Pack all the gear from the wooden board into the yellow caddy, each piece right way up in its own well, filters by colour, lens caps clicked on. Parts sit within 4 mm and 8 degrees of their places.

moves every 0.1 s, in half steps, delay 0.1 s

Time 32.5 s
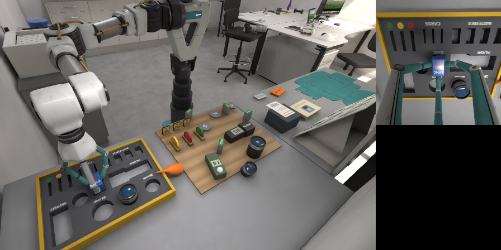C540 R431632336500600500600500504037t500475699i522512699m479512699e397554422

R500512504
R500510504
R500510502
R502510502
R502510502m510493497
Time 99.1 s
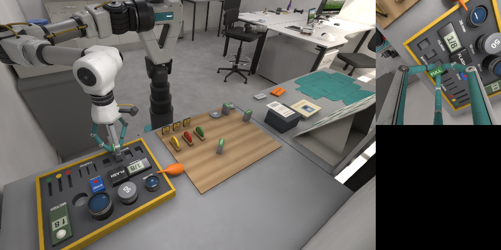C540 R440626365498600499452498412019t500485699i512508699m484509699e361555410

R500500502500496500500
R500502502500492500500
R500506502500492500500
R502508502500494500500
R502510502
R502510502
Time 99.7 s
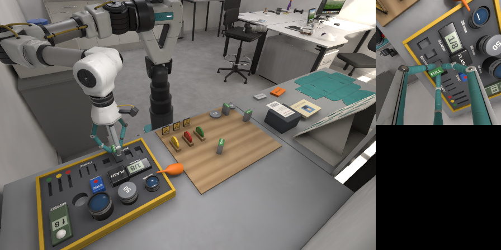C540 R439627365498600499456498410019t500485699i512508699m484509699e361555410

R500510502
R500510504t499517494i481486491
R500510504
R500512502
R502512502
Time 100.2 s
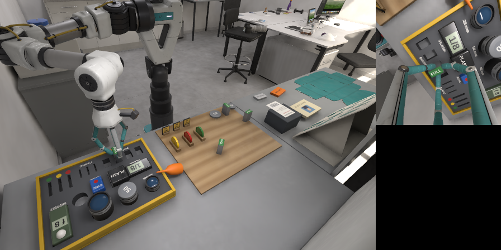C540 R440630365498600499456499410019t500485699i513508699m484509699e361556410

R502512502
R502510504
R500510504
hold
R500502502
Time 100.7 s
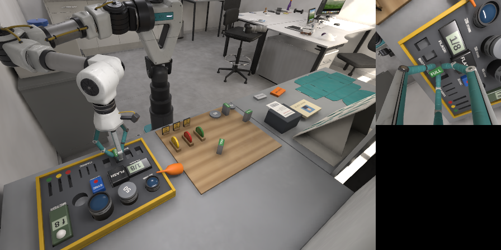C540 R440633365498600499456499410019t500485699i513508699m484509699e361557410

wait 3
Rt500509497i490493496m512492495
R502496502t500501500i500500501m500500501
Rt500499500i501500500m499500500
R502492504t500499500i501501500m499501500
R500478504t500498499i501501499m499501499
R502458504t500498500i502501500m498501500
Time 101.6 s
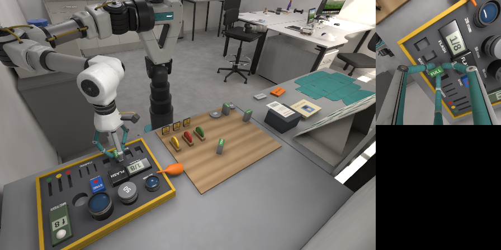C540 R440633365498600499456499410024t500483699i515509699m482510699e361557410

R510444512500498500500i502501500
R526440524500496500500t500496500i504502500m498501500e508482492
R559452551500490500500t500491500i508504500m493504500
R591468577500486500500t500486500i513507500m488507500
R615486597500482500500t500483501i515508501m485509501
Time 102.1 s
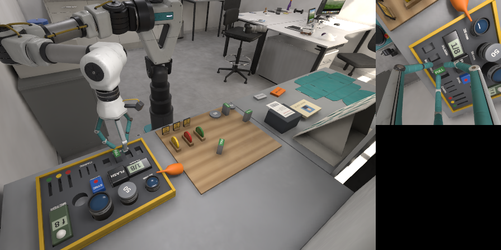C540 R445624369498600499459498409040t500474699i522513699m476513699e362554409

R627498607502482500500m490506500
R629504611502480498500t500494500i506503500m496503500
R631508613502480498500e601520449
R631510613500480498500
R631510613500480498500
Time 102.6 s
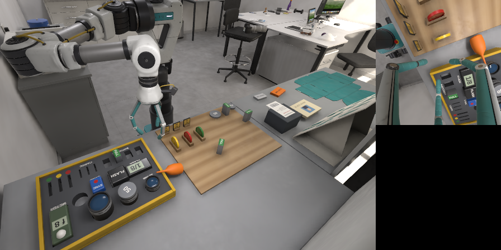C540 R471624390499600499472499404069t500459699i535520699m465521699e379558398

R631508611500480498500
R629508613502480498500
R629508613502480498500
R629510611502480500500e652520486
R631510611500480500500e656516496
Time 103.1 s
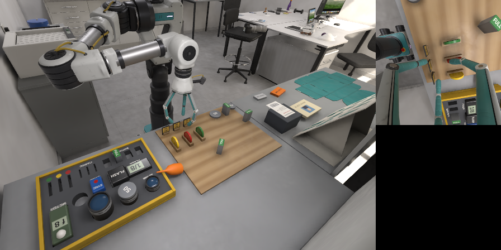C540 R501627414499600500487500401069t500459699i535520699m465521699e414565389

R631508611500480498500e658514508
R631510613500480498500e656516518
R629514611502480498500e652518530
R623522607502482498500e644522540
R613532599500484498500e627522545
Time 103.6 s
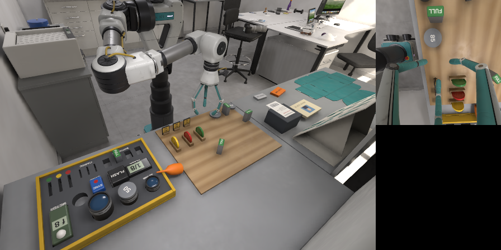C540 R525629434499600500500500400069t500459699i535520699m465521699e442567391

R581542573500488498500
R549546545500492498500
R522534522
hold
hold
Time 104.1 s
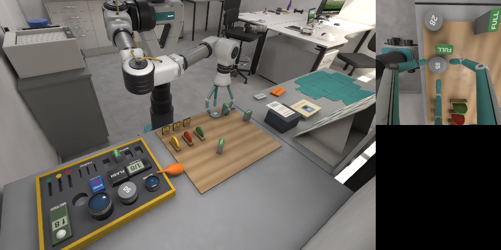C540 R538637445499600500506500400069t500459699i535520699m465521699e460571398

hold
hold
R500512502
R498524502t500503500i498499500m502498500
R498536502t500505500i496498500m504497500
R500536502t500505500i496498500m504497500
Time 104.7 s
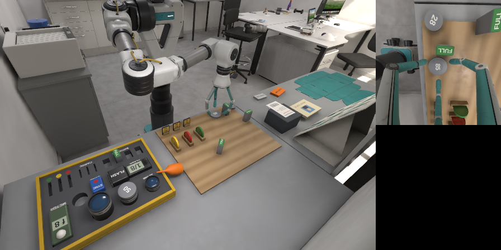C540 R538639445500600500507500400068t500460699i535520699m465521699e460573399

R500526502t500505500i496498500m504498500
Rt500505500i496498500m504498500
Rt500505500i496498500m504498500
Rt500501500i499499500m502499500
Rt500508498i490494497m511494497
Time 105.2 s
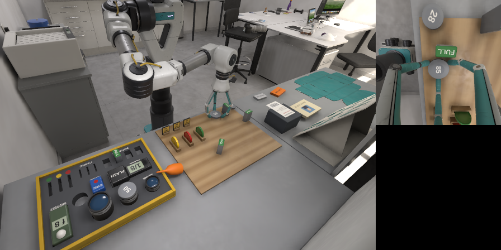C540 R538644445500600500506500400054t500467699i529517699m471517699e459575399

Rt500515496i480488495m520488495
Rt500520494i475485492m525485492
Rt500519495
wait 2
R498480502i476485493
R494456496
R478428472
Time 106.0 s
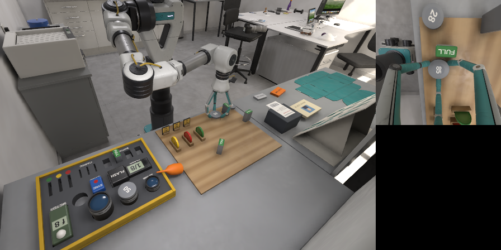C540 R538643445500600500507500400053t500469698i529517699m471517699e459574399

R459414444
R435422415
R417438393
R405458379e368468461
R401472373e360470470
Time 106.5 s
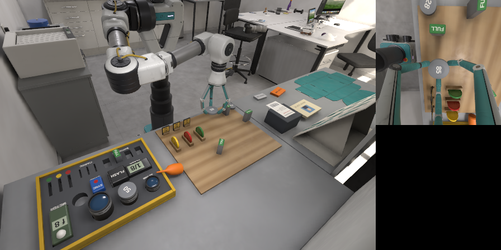C540 R529630433500600500506500400053t500469698i529517699m471517699e447568393

R401480371e362476480
R401484371e360478488
R401484371500502500500
R399484369
R399484369
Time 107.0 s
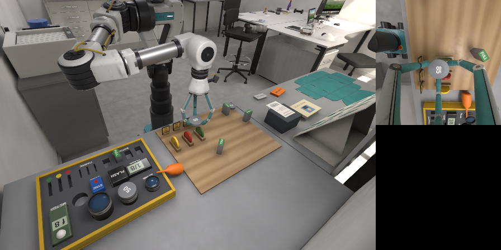C540 R506625404501600501506501400053t500469698i529517699m471517699e413562389

R399484371
R399484371
R401484371e414478519
R399484369
R399484369
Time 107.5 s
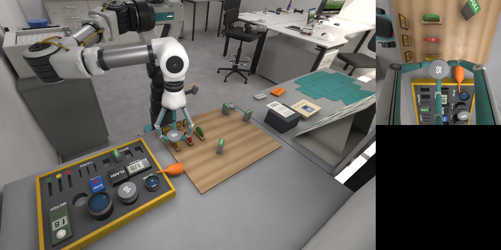C540 R487623379501600501506501400053t500469698i529517699m471517699e396559392

R399484371498502502500
R399484371
R401484371
R399484369e478488508
R399484371e490482502
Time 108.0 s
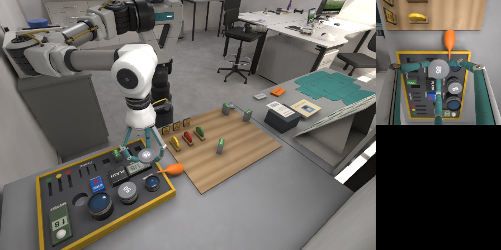C540 R466620352501600501505501400053t500469698i529517699m471517699e386556395

R399486371
R403492375
R409502385
R433518415
R457528446m524484493
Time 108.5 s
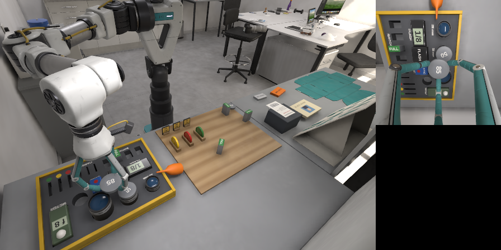C540 R446619326501600501505501400053t500469698i529517699m471517699e386554395

R480526476
hold
hold
hold
hold
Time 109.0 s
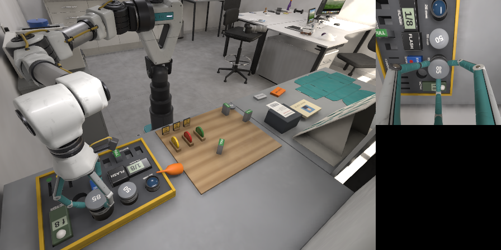C540 R440623319500600501505501400053t500468698i528517699m471517699e387555394

hold
R502500502
R502504500500500498500
R502508500
R500510502
R500510502
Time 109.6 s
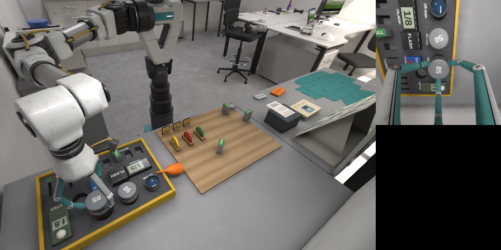C540 R440624318501600501505501400053t500468698i528517699m471517699e387556394

R500512502
R500514502
R500518502
R500522504
R500524504
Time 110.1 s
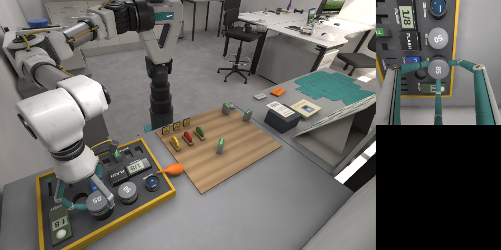C540 R441625318501600500505500400053t500468698i528517699m471517699e387556394

R500498502500500500500
R500498502i476486493m524486493
hold
hold
hold
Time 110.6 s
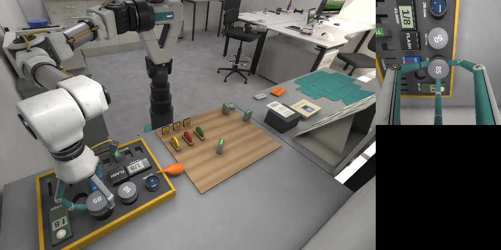C540 R441625318501600500505500400053t500468698i528517699m471517699e387557394

hold
R500500504t500514497i482489495m518489495
Rt500505499i494496499m506496499
Rt500499500i501500500m499500500
R500496504t500499500i501501500m499501500
R500480504t500499500i501501500m499501500
R502462506t500498500i502501500m499501500
R518446516500496500500t500497500i502501500m498501500
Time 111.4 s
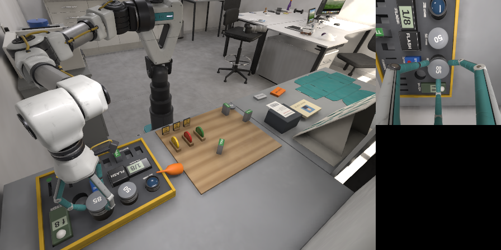C540 R441625318501600500505500400058t500466698i530518699m469518699e387556394

R540444532500492500500t500498500i502501500
R575456555500484502500t500498500
R605474577500478502500t500498501m499501501e524496492
R627488591500472500500i501500501e534500488
R637498596500470500500t500502501i498499501m502499501
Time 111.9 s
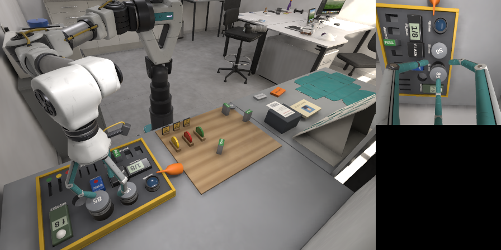C540 R450616325501600500512500401063t500462699i532519699m467519699e389554394

R639502600502468500500t500508500i493496500m507496500
R639506600502468500500t500512500i489494500m511494500
R637506600502470500500t500502499i497498499m503498499
R637506600500470500500t500508498i490494497m511494497e574508485
R637506600500470500500t500504500i497498500m503498500
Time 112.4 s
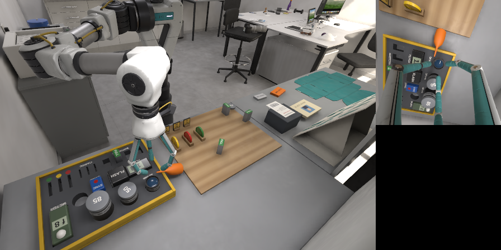C540 R478617344500600500533500406045t500471699i524514699m475515700e400556390

R639506600500468500500t500505500i493496499m507496499
R639506600500468498500t500498501i502501501m499501501
R639506598500468498500t500503500i497498500m504498500
R637508598500470500500t500500501i503501501m497501501e610506501
R637510598500470500500i502501501e614504507
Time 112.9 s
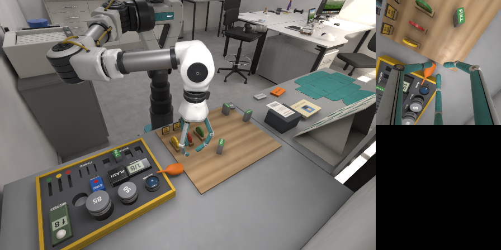C540 R507619363500600500553500415034t500475699i519511699m481511699e419558388

R631516595500470500500e614508513
R621524589500472498500e606512517
R589536565500480498500
R554542541500488498500
R524532520
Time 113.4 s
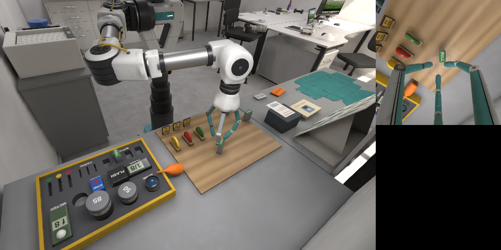C540 R533623381500600500569500427036t500475700i521512700m479512699e442559390

hold
hold
hold
hold
R500512502500502500500
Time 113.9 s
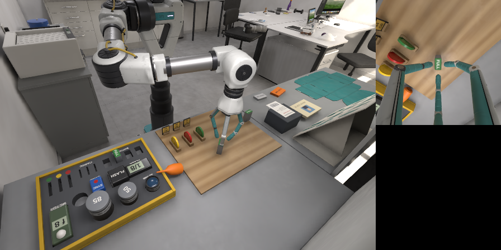C540 R536627383501600500570500429036t500475700i521512700m479512699e444562391

R500526502500504500500t500503500i497499500m502499500
R500538502t500506500i496497500m504498500
R500538502i496497500
R500528502t500506500i496497500m504498500
Rt500506500i495498500m504498500
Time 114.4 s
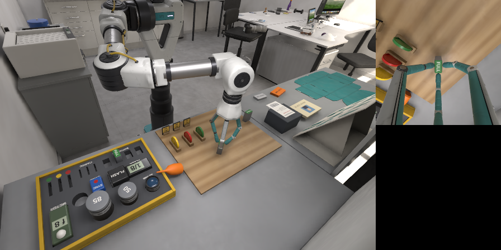C540 R535633383500600501569500428026t500481700i517509700m482510699e444564391

Rt500501500i499500500m504498500
Rm500500501
Rt500509497i490494496m508495497
Rt500517494i482489493m516491493
Rt500519493i479486491m520488491
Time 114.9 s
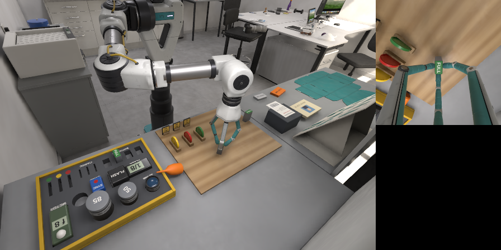C540 R536635383501600501569500428021t500484699i515510699m486508699e444565392

Ri479485491
hold
hold
R500476504t500516495i480484491
R492454502500498500500
R466426496498490500500
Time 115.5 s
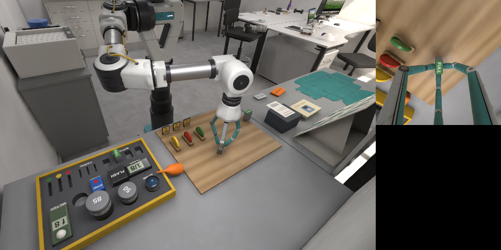C540 R535634383501600501569500428019t500485699i514510699m487508698e444565392

R432412491500482500500t500518494i478484490m519488492
R392422485500470500500t500519493i476483489m521487491e396462479
R362442482500462500500e366472484
R344468480500456500500e346482492
R338484478500454500500i477482489
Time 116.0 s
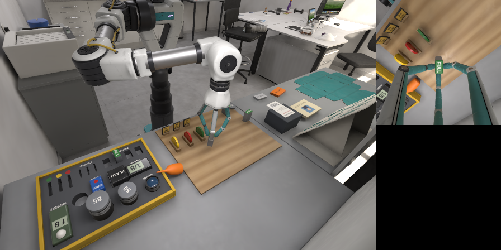C540 R521620381501600500579499438019t500485699i514509699m487508698e429559388

R336492478502452500500
R334496478502452500500
R334498478502452500500
R334498478502452500500
R336498476500454500500
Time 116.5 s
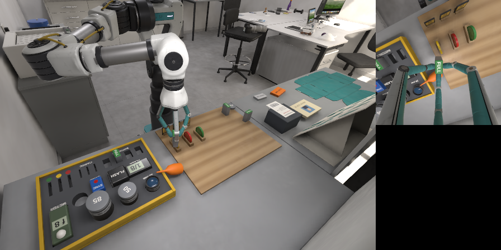C540 R487619376503600501595498468018t500485699i515509699m488508698e396557392

R336502478500454500500e359480566
R346510480500456500500
R362520482500460502500
R402534489500470502500
R444540495
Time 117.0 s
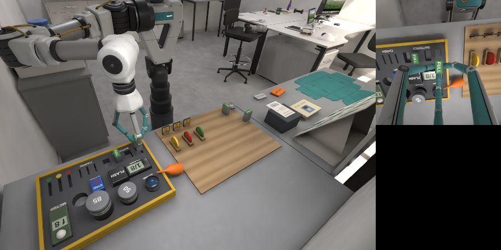C540 R452621371503600502600497501018t500485699i515509699m488508698e365554407

R476532498
hold
hold
hold
Ri477481489m520487491
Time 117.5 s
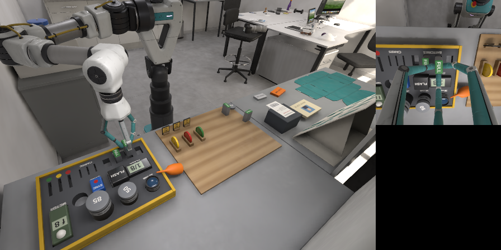C540 R447626370502600502600498506018t500485699i515509699m488508698e363555408

hold
R502498502502502502500
R504502500504504502500
R504506500506504504500
R502508500
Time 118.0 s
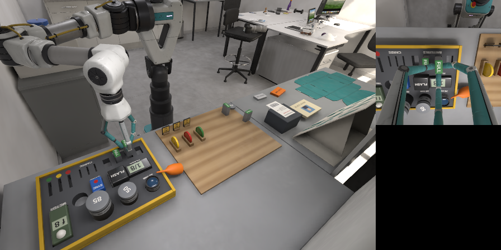C540 R447627370501600503600498505018t500485699i515509699m488508698e364555408

R502510502502502502500
R502510502
R502512502
R502512502
R500512502
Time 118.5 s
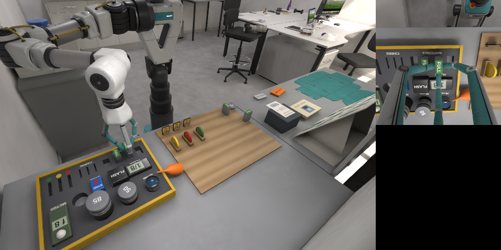C540 R447629370500600505600499504018t500485699i515509699m488508698e365556407

R500512504
R500512504
R500512504
R502508502
R502504502t501519494m519487492
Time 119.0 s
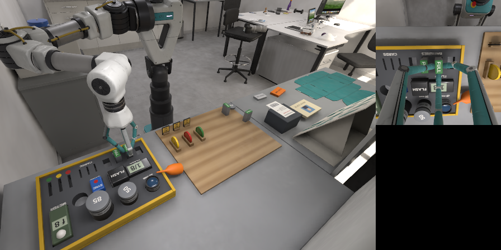C540 R447633370500600505600500504018t500485699i515509699m488508698e365557407

hold
hold
hold
Rt501515495i482486492m514490494
R500496504t500505499i494495498m505497499
Rt500499500i501500500m499500500
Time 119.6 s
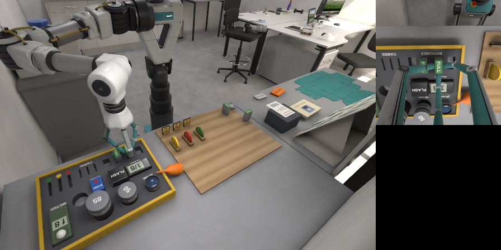C540 R447633370500600505600499504019t500484699i515508699m488508698e365557407

R500492504t500499500i501501500m499501500
R500476502t500499500i501501500m499501500
R504458504t500501500i499499500m501500500
R516444516t500498500i502500500m498501500
R536440532500498500500t500491500i507504500m492504500
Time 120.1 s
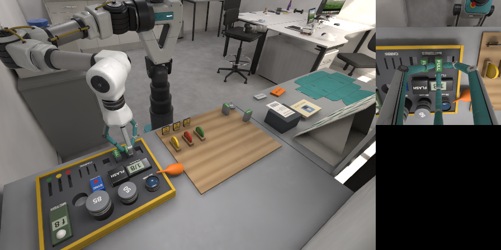C540 R448629370500600505600499504023t500483700i517509700m486509699e365557407

R571452561500496500500t500485500i512507500m486507501e534492476
R599468585500494500500t500486500i511507500m487507501e558500463
R621484603498492500500i506504500e576510455
R629494611498492500500m496502500e593514451
R631498615498492500500
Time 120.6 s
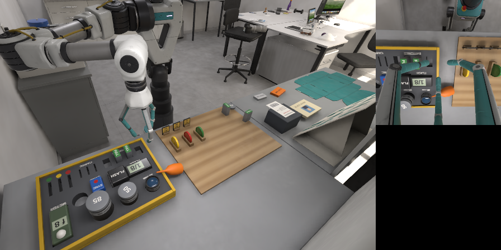C540 R464622383500600504600499507056t500465700i530517700m471517700e373556401

R633500615500492500500
R633500617500492500500
R633502617500490500500
R633502617498490498500e646516472
R633500617498492498500e652512480
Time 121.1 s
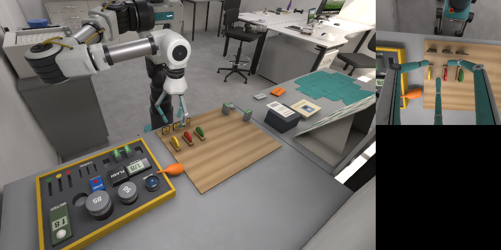C540 R492623406499600503599500513057t500465700i530517700m470517700e400560391

R633500615498492498500e658510492
R631502615500492498500e662512504
R631502615500492498500
R631502617498492498500
R633500617498492498500
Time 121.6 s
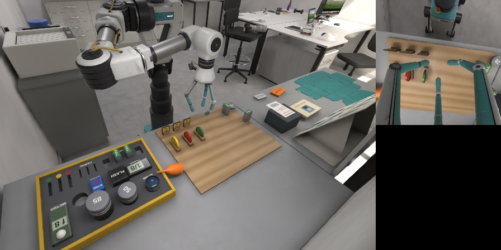C540 R519623428500600502598500519057t500465700i530517700m470517700e434562389

R633500615498492498500
R633502615498492498500
R631504615498492498500
R629510613498492498500
R621520607498492498500
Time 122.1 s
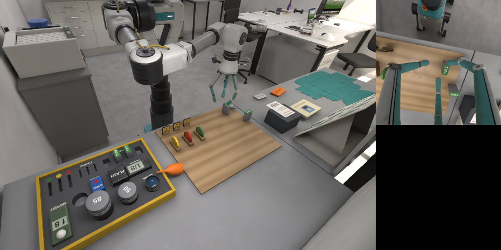C540 R546624451499600501597500525057t500465700i530517700m470517700e467563400

R593538583
R561554555500496498500
R530560530e520526524
R512558514
R504540506
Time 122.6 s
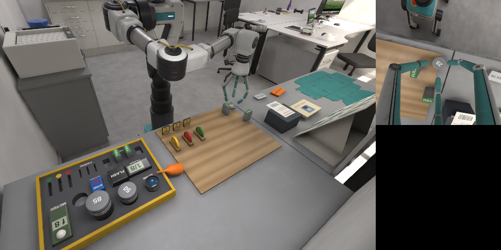C540 R562634464499600500596501528057t500465700i530517700m470517700e486566413

hold
hold
hold
hold
hold
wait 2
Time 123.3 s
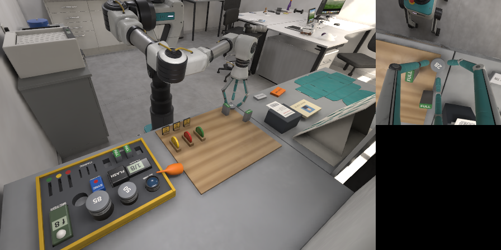C540 R562637464500600500596500528057t500465700i530517700m470517700e485568414

R498498500
hold
hold
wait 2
R500512504
R500524504t500503500i497498500m503499500
